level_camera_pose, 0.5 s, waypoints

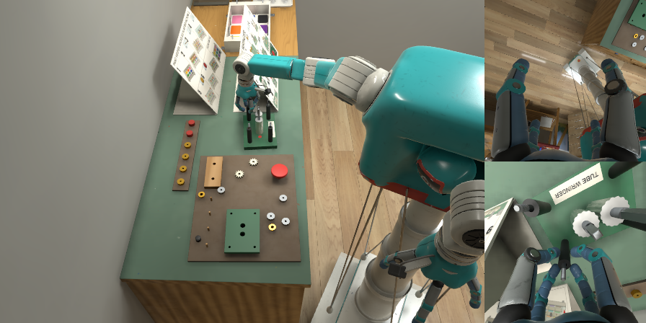R -39 1076 1168, 1 100 1, -93 1 -36, 26, tips 0 -20 124, 20 0 124, 0 20 124, -20 0 123. L 276 658 264, 0 100 0, -88 0 48, 126, tips 0 73 123, 73 0 123, 0 -73 123, -73 0 123. Base. Camera 1165, -4 77 64, 100 6 0
R490769542501600501407501464026t500500500i500500500m500500500r500500500 L569664316500600500412500548126t500500500i500500500m500500500r500500500 B500500500

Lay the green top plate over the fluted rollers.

R490754539501600501407501464102t500458499i541500499m500542499r458500499 B499500500
